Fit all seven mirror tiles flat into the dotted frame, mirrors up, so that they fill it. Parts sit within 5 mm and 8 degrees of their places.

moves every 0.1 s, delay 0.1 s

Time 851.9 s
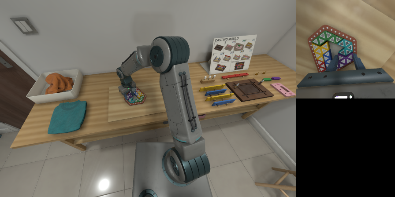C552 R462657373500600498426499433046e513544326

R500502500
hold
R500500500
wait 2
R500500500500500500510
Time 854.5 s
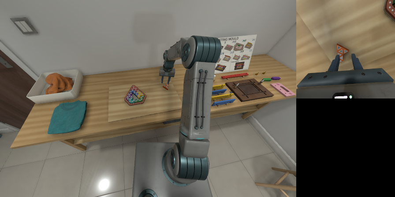C552 R533652408500600499402500518037e539547333

R510509505
R502506501
R500502500
hold
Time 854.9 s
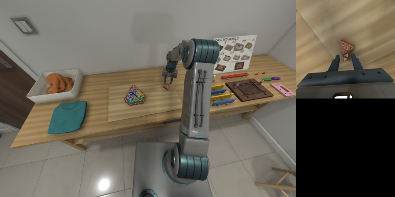C552 R537655410500600499403500523037e541550336

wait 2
R499504500
R499507500
R500509499
R500508499500500500496
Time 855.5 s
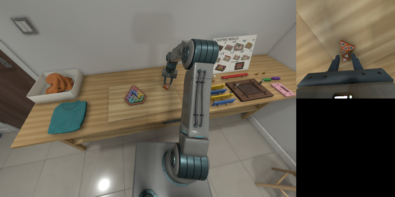C552 R537657410500600499403500523037e541551337

R500505500
R500502500
hold
R500500500500501501486
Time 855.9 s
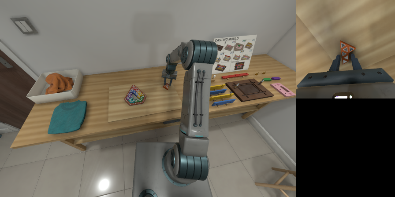C552 R537659410500600499403500523033e541552337

hold
R500500500500500500495
hold
hold
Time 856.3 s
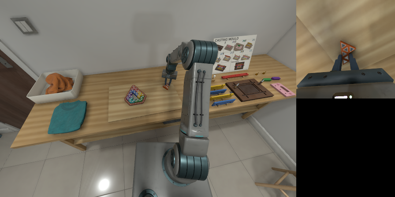C552 R537659410500600499403500524022e541552337

R500487500
R498475500500499500500
R489478495500496500500
R477488490500491500500
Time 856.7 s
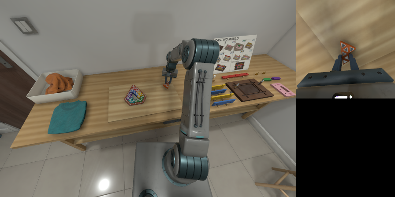C552 R536654410500600499403500523022e541549335

R463493483500485500500
R453493478500480500500
R449495476500479500500
R448496476499479500500
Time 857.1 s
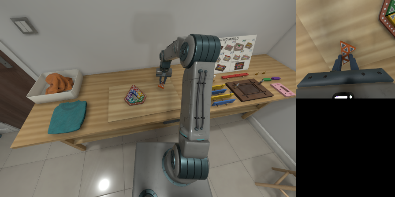C552 R522650403500600499400500502022e536544330

R448496477499479500500
R449497477500479500500
R449498476500478501500
R448499476500478501500
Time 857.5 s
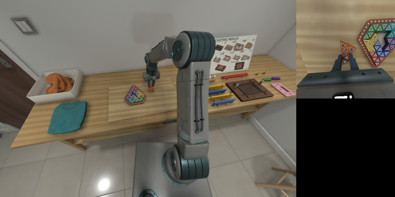C552 R502649394500600499403500474022e528541326

R448500476500479500500
R450501477499480500500
R460502481499483500500
R472505487500488501500
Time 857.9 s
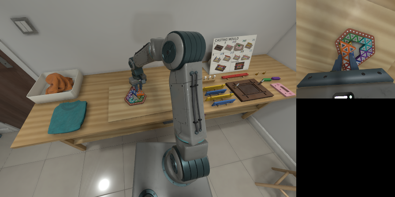C552 R477648382500600499419500441022e521540324

R485508493500494501500
R495510498
R500507500
hold
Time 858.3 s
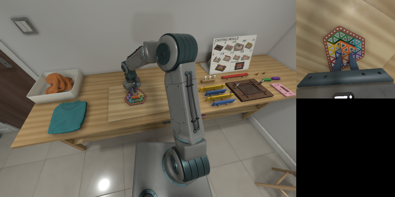C552 R469651378500600498426499432022e517542325

hold
hold
hold
R501501500
R501504500
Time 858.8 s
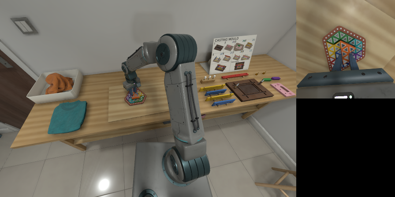C552 R469652378500600498426499433022e517542325

R500506500
R500507500
R500508500
R501507500
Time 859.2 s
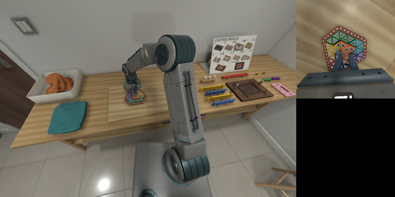C552 R469655378500600498426499433022e517543326

R500505500
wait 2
R501500500
hold
R500500500500501500510
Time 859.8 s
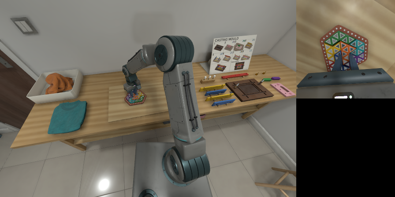C552 R469657378500600498426499433022e516544327

R500500500500501500505
hold
hold
R500498500
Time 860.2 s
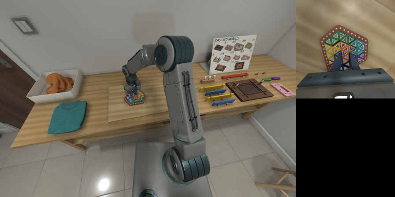C552 R469657378500600498426499433027e516544327

R500492500500499500500
R499484500
R500476501
R500468503500500500540
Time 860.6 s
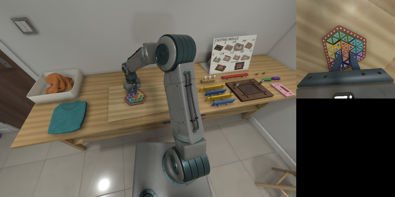C552 R469652378500600498426499433027e517543326

R500455505500500499540
R500444506500500499540
R500450506500500500540
R500465505500500500522
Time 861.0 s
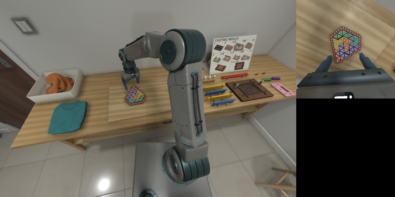C552 R469632381500600499426500433103e519537320

R500483502
R500494500
hold
hold
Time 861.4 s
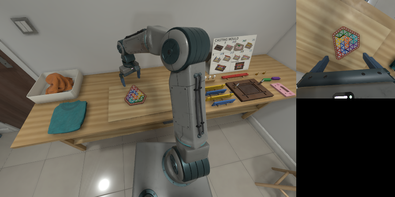C552 R469625382500600499426499433110e520536317

hold
hold
hold
hold
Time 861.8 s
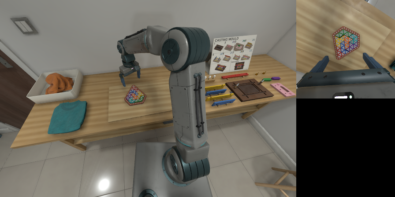C552 R469625382501600499426500433110e520536317

hold
hold
hold
hold
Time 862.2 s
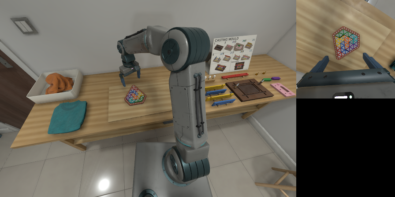C552 R469625382501600499426500433110e520536317

done
